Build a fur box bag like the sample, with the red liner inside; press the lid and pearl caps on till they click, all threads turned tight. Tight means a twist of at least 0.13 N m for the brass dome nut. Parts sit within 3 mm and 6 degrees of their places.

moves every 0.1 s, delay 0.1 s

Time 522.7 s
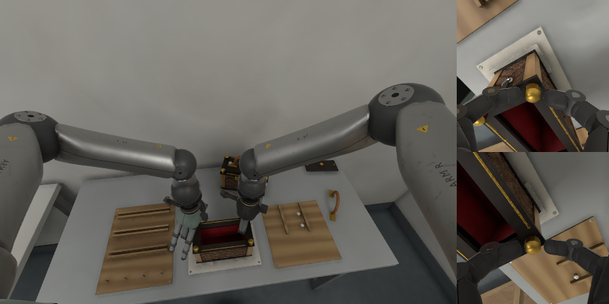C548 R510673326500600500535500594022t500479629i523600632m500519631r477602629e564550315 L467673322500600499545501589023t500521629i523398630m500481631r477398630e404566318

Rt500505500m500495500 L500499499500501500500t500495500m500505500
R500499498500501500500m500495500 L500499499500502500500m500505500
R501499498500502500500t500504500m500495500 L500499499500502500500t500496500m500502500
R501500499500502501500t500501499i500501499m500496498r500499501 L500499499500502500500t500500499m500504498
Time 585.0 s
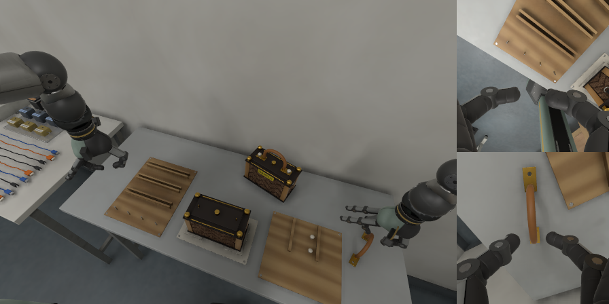C548 R609662309500600500427500569029t500476645i523601631m500523646r477602629e638552253 L405624346501600500598500518025t500522629i523402633m500479631r477397629e366534287

R499518498
R500516499
R500509499
hold
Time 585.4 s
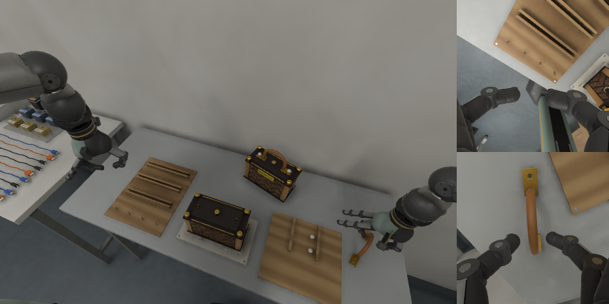C548 R609669309500600499427500569029t500476645i523601631m500523646r477602629e637554255 L405624346501600500598500518025t500522629i523402633m500479631r477397629e366534287

hold
hold
hold
hold
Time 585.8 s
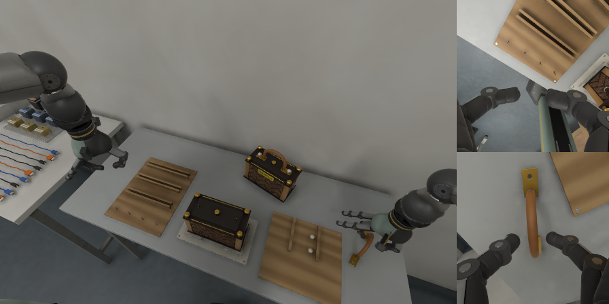C548 R609670309500600500427500569029t500476645i523601631m500523646r477602629e637554255 L405624346501600500598499518025t500522629i523402633m500479631r477397629e366534287

Rt500504500i500502498m500497500
Rt500505500m500495500
Rt500505500
R500499499t500505500m500495500
Rt500505500m500495500
Rt500505500m500495500
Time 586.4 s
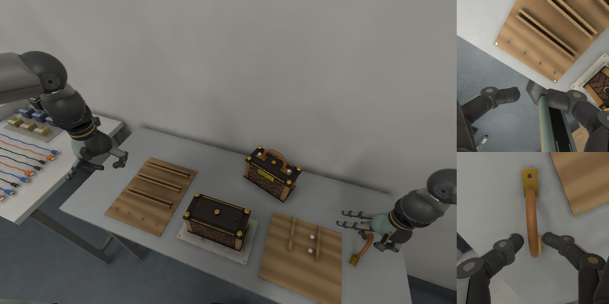C548 R609670309500600500427500569019t500481645i523600632m500518646r477602629e637554255 L405624346501600500598500518025t500522629i523402633m500479631r477397629e366534287

Rt500505500m500495500
Rt500505500m500495500
Rt500505500m500495500
Rt500503499m500495498
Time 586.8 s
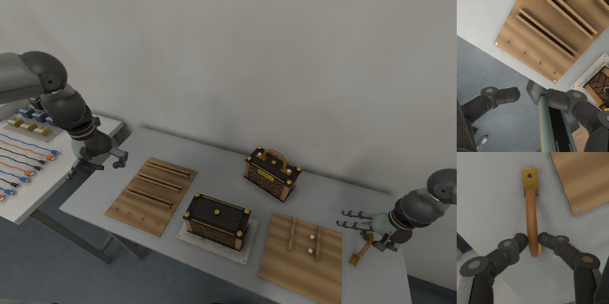C548 R609670309500600500427500569009t500486645i523600632m500513647r477602629e637554255 L405624346501600500598500518025t500522629i523402633m500479631r477397629e366534287

Rt500509496i500500499m500486493r500497502
Rt500514493i500497503m500477488r500494505
Rt500516492i500494504m500476487r500494505
Rt500516492i500494504m500475487r500494505
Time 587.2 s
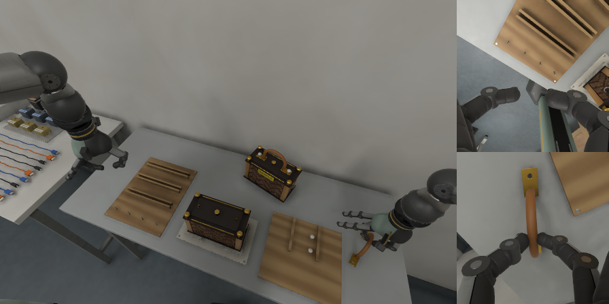C548 R609670309500600500427500569006t500488645i523597634m500511646r477598633e637554255 L405624346501600500598500518025t500522629i523402633m500479631r477397629e366534287

Ri500494505r500494505
Ri500493504r500493505
Ri500493504r500493504
Ri500494504r500496503
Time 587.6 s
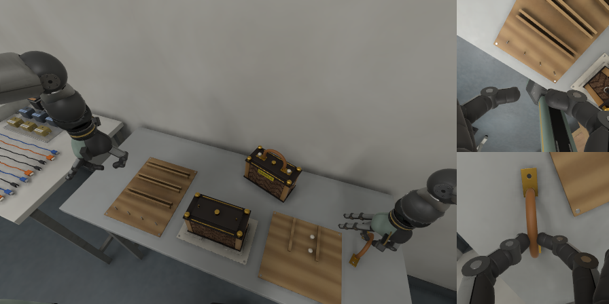C548 R609670309500600500427500569005t500488644i523588640m500511646r477591639e637554255 L405624346500600500598500518025t500522629i523402633m500479631r477397629e366534287

R500496499i500493504r500495503
R500482499
R500466499i500498501r500498501
R500453499i500499500r500498501
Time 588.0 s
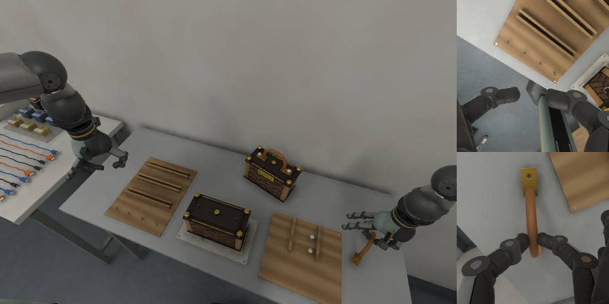C548 R609663309500600500427500569005t500488644i523581644m500511646r477585642e638552251 L405624346500600500598500518025t500522629i523402633m500479631r477397629e365534287

R499446499e503485488 Le501501502
R499445499e502484490
R499447499i500497501r500498501
R497455500499497500500
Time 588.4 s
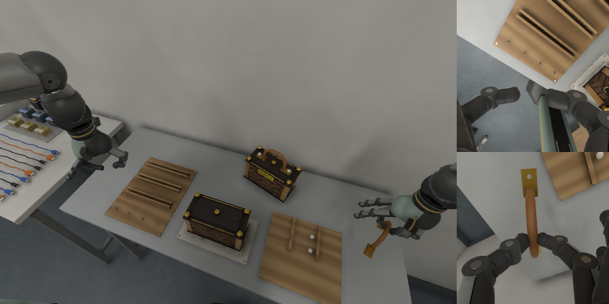C548 R609642309500600500427500569005t500488644i523580644m500511646r477584643e639547247 L405624346501600500598500518025t500522629i523402633m500479631r477397629e365534287

R495466500499493500500
R492472501500490500500e498488505
R488483501500487500500e497487509
R485493501500483500500r500498501e497491511
